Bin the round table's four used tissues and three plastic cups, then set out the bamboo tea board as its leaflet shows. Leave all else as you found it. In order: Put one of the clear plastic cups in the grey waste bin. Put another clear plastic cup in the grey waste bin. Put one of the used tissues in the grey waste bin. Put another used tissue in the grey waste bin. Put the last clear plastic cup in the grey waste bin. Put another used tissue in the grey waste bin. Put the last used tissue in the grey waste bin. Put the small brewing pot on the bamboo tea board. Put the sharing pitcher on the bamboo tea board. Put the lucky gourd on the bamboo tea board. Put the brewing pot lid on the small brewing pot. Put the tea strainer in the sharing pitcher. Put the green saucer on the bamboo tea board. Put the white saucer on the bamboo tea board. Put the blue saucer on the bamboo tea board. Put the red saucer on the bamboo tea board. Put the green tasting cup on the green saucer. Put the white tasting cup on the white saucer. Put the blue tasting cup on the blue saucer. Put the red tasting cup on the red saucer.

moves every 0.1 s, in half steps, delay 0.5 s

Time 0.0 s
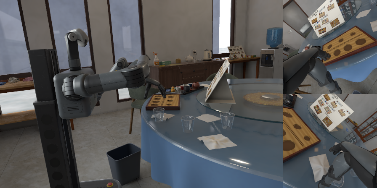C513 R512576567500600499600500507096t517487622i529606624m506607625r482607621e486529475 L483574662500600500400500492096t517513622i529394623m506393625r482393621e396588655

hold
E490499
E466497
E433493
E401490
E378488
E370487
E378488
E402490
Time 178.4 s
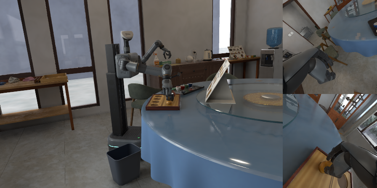C513 R542591608500600500481500402021t517526624i525563624m506565625r486543556e462532669 L578539907500600500402500517022t517472623i525434625m506434624r487460567e491552918

R500496500m500501500r500498507
R500478500r500499506e498484499
R501460503r500499504
R504452511500496500500i500501501r500500503
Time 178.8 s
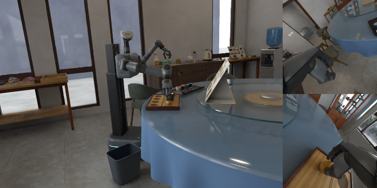C513 R542591608500600500481500402029t517523624i525567624m506569625r486543556e462532669 L578539906500600500402500517022t517472623i525434625m506434624r487460567e491552918

R510454522500492500500t500503500i500499501m500498500r500500502
R522456539499486502500t500504499i500499500m500498499r500500501
R535462560499478502500t501508499i500497499m500496499r500500498
R545472580500470500500t500501500i500499500m500499500r500500501
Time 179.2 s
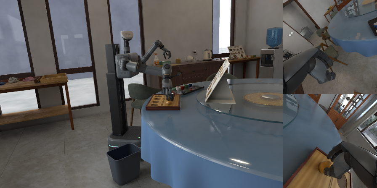C513 R542588608500600500481500402030t517523624i526570624m506570625r487541564e462529669 L579539906500600500402500517022t517472623i525434625m506434624r487460567e491552918

R555478597502464501500r500500501
R559488608501462503500
R563494614499460502500t500498500e514498502
R563502614500462500500
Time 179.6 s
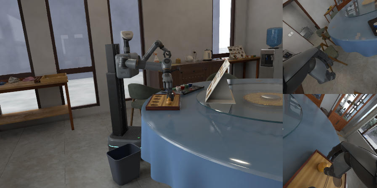C513 R545578614500600500489500401026t517526623i526569625m506569624r487540566e460526669 L578538906500600500402500517022t517472623i525434625m506434624r487460567e491552918

R561510613502462501500
R561518613502464501500
R562522611501464498500
R561524613501466498500e547522513
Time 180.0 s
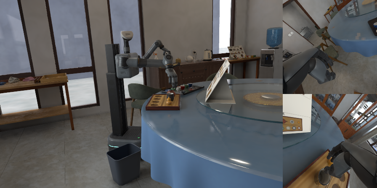C513 R557574636499600499517500401025t517527623i525568625m506568625r487540567e462525669 L578539906500600500402500517022t517472623i525434625m506434624r487460567e491552918

R561524613500468500500e553522518
R561524613500470500500e560526523
R561524613501472498500e562528528
R562520611501476498500e566526534
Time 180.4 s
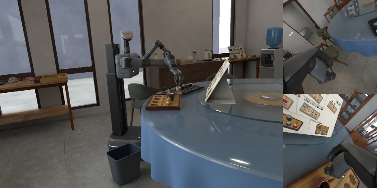C513 R571577661499600499543500410026t517526623i525568625m506568625r487540567e470529671 L578538907500600500401500517022t517472623i525434625m506434624r487460567e491552918

R562516609503480499500e575518543
R561516607502484501500
R559516603501486498500
R549520590501490498500
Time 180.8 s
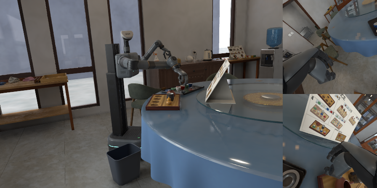C513 R584582686499600499564499423026t517525623i525568625m506568625r487540567e483535676 L578539907500600500401500517022t517472623i525434625m506434624r487460567e491552918

R542524576503494499500
R535524562501496498500
R529522553e531504538
R521518540500498500500
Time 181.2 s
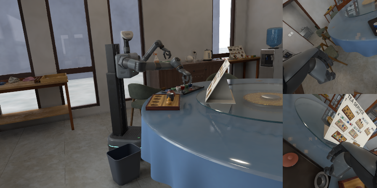C513 R598586710499600499574500433026t517525623i525568625m506568625r487540567e499539686 L579539907500600500402500517022t517472623i525434625m506434624r487460567e491552918

R514516528
R507510514
R503502503501500498500
hold
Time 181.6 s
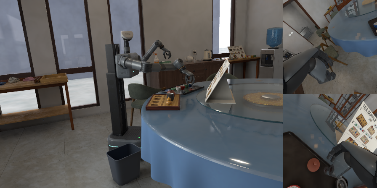C513 R607591726500600500577500437026t517525623i525568625m506568625r487540567e509542697 L578539907500600500401500517022t517472623i525434625m506434624r487460567e491552918

hold
hold
R500516500
R501532498
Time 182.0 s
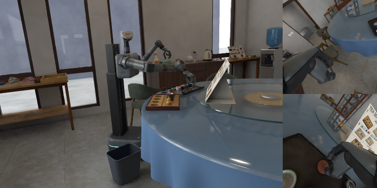C513 R610594731499600500578500437026t517525623i525568625m506568625r487540567e511543700 L579539907500600500402500517022t517472623i525434625m506434624r487460567e491552918

R501534498
R500526500t500502500i500496500m500497500
Rt500504500i499494500m500495500
R500504500t500504500i499494500m500495500
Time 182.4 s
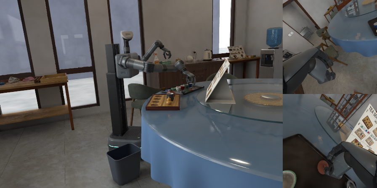C513 R610594731500600500578500437026t517525623i525568625m506568625r487540567e511544700 L578539907500600500402500517022t517472623i525434625m506434624r487460567e491552918

R500500500t500504500i499494499m500495500
Rt500503500i499494499m500495500
Rt500503500i499494500m500495500
Rt500503500m500495500
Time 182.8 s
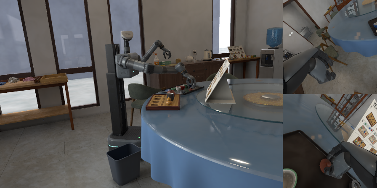C513 R610600731500600500578500437023t517526623i525566625m506566625r487540567e511546701 L579539906500600500402500517022t517472623i525434625m506434624r487460567e491552918

Rt500504500i500495500m500495500
Rt500499500i500495500m500497500
Rt500504499i500498499m500498499r500500499
Rt501509497i500497498m500497497r500500497
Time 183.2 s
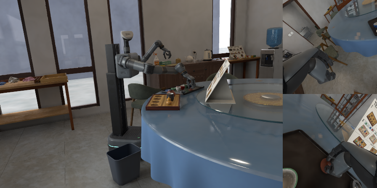C513 R610601731500600500578500437012t517531623i525558624m506560625r487540567e511546701 L578539907500600500402500517022t517472623i525434625m506434624r487460567e491552918

Rt501511497
R498496499t501508498m500497498r500500497
R498480499i500496499m500496499r500500497
R495460496500502500500r500500497
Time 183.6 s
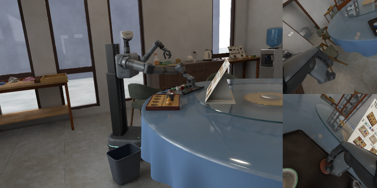C513 R610600731500600500578500437007t517531624i524554625m506556625r487540567e511546701 L578539907500600500402500517022t517472623i525434625m506434624r487460567e491552918

R484444486500508500500r500500497
R470440475500514500500
R449440457500524500500t501508498r500501497e474472460
R434442442500532500500t501509497i500496498m500495497
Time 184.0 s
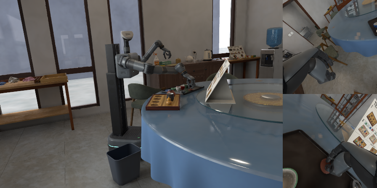C513 R610600731500600500578500437005t517534623i524555624m506557624r487540564e511546701 L579539907500600500402500517022t517472623i525434625m506434624r487460567e491552918

R422446430499534502500t501511497i500495498m500494497r500501498
R413456421501534503500r500501498
R412468414501530503500e430484442
R412480408499524502500r500501499e421476442
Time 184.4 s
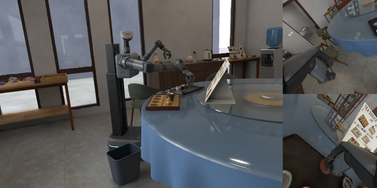C513 R605588727500600500573500431005t517533623i524554625m506556625r487540560e507541694 L579539907500600500401500517022t517472623i525434625m506434624r487460567e491552918

R413486401499520502500
R417490401499514502500
R426492403499510502500
R433494406501506503500
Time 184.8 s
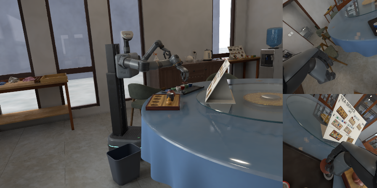C513 R588577712501600501553500415005t517534623i524554624m506556624r487542557e494537682 L579539907500600500402500517022t517472623i525434625m506434624r487460567e491552918

R442494415500504500500
R451496425500504500500e426460489
R459498435499502502500
R467498446t500507498i500497499m500496499
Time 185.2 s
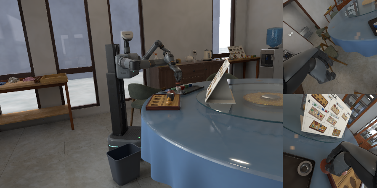C513 R570574691501600500542500409005t517534623i524554624m506556624r486543556e474532672 L579538906500600500402500517022t517472623i525434625m506434624r487460567e492552918

R477500459
R485500469500502500500
R492502483
R498500495
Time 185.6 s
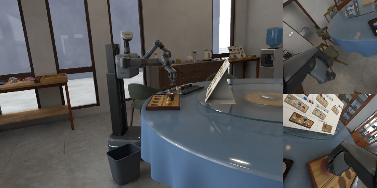C513 R558574673500600500539500408005t517534623i524554624m506556624r486543556e458524669 L578539906500600500402500517022t517472623i525434625m506434624r487460567e492553918

hold
hold
R501518498
R502536496
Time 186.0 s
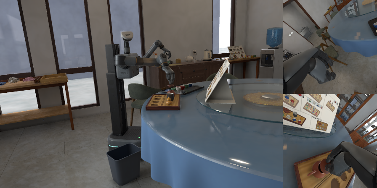C513 R553574664500600500538500408005t517534623i524554624m506557625r486543556e453522669 L578538906500600500402500517022t517472623i525434625m506434624r487460567e492553918

R500542496
R500538496
R501530498
R500520500t500505498i500498499m500496498
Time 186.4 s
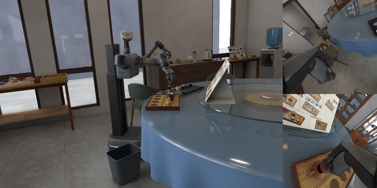C513 R553574664500600500538500408005t517534623i524554624m506557625r486543556e453522669 L578539907500600500402500517022t517472623i525434625m506434624r487460567e492553918

R500510500t500502500i500499500m500499500
Rt500499500i500501500m500501500
Rt500499500i500501500m500502500
Rt500498500i500502500m500502500
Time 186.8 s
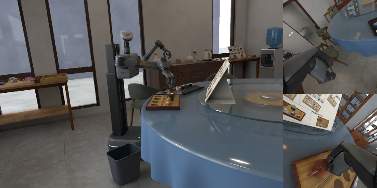C513 R553583663500600500538500408005t517534623i524554624m506557625r486543556e454525669 L578539906500600500402500517022t517472623i525434625m506434624r487460567e492553918

Rt500498500i500503500m500503500
Rt500495500i501507500m500507500r500499502
Rt500497500i501508500r500499505
Rt500499500r500498506
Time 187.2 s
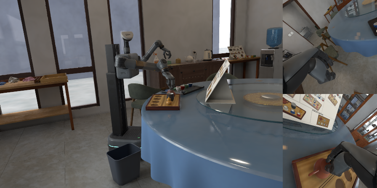C513 R553584663500600500538500408008t517532623i524555625m506558625r486543556e454526669 L578539907500600500402500517022t517472623i525434625m506434624r487460567e492553918

Rm500501499r500498506
R499496502r500499505
R502484505r500500504
R507470514500498500500t500497500i500503500m500503500
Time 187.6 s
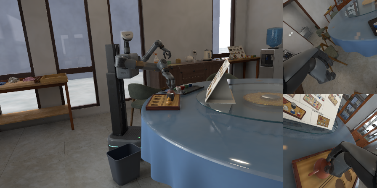C513 R553585663500600500538500408018t517528623i525562624m506564625r487542559e454526669 L578539907500600500402500517022t517472623i525434625m506434624r487460567e492553918

R518464532500492500500t500492500i501509500m500508500
R532468550500486500500t500486500i501514500m500513500
R549478571500480500500t500483500i502516500m500516500
R564492586500474500500t500483500i501516500m500516500e564526505
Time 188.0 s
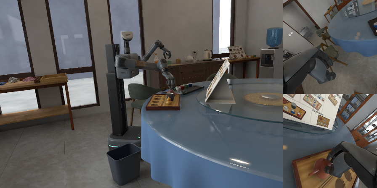C513 R553584664500600500538500408020t517529623i525565625m506565624r487540565e453525669 L578539906500600500402500517022t517472623i525434625m506434624r487460567e492553918

R573510597500474500500e577530513
R574524599500476500500e585540521
R566540587500474500500e569546522
R556552569501474498500e552536521
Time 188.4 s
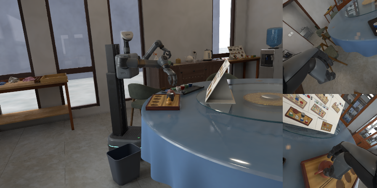C513 R560576674500600500547500412046t517516624i526579625m506578624r487540567e460527669 L578538906500600500402500517022t517472623i525434625m506434624r487460567e492553918

R541556554501480498500
R530550540501486498500
R519544531500492500500
R512532523500496500500
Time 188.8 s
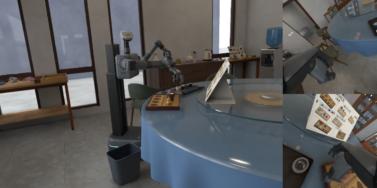C513 R576581695499600500564500423068t516504624i527589625m506588624r487540567e477535673 L579538907500600500401500517022t517472623i525434625m506434624r487460567e492552918

R506516511
hold
hold
R500500500
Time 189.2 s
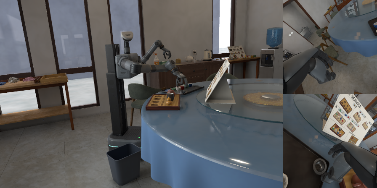C513 R583592705500600500572500431068t516504624i527589625m506589624r487540567e485542677 L578539907500600500401500517022t517472623i525434625m506434624r487460567e492553918

hold
R500510500
R501526498
R501534498
R500530500
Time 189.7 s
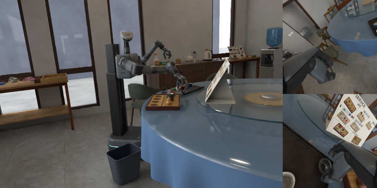C513 R584594706500600500573500431068t516504624i527589625m506589624r487540567e486543678 L578539906500600500402500517022t517472623i525434625m506434624r487460567e492553918

R500518500t500506500i500495500m500495500
R500508500
Rt500506500i500495500m500495500
Rt500505500i500495500m500495500
